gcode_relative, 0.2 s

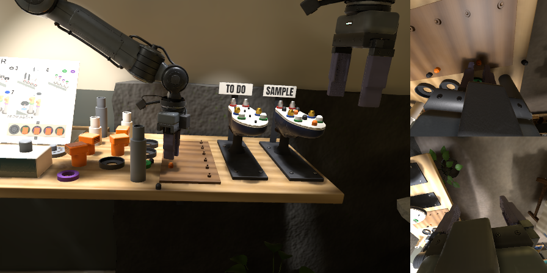R 525 -101 285, 0 0 -100, 0 -100 0, 94. L 232 246 51, 0 0 -100, -37 -93 0, 23. Base. Camera 239 -600 345, 10 96 -27, 99 -8 6

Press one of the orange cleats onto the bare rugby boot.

T2 G91 G1 X-0.4 Y-0.1 Z-10.6 A0.0 B0.0 C-0.5 S23.8
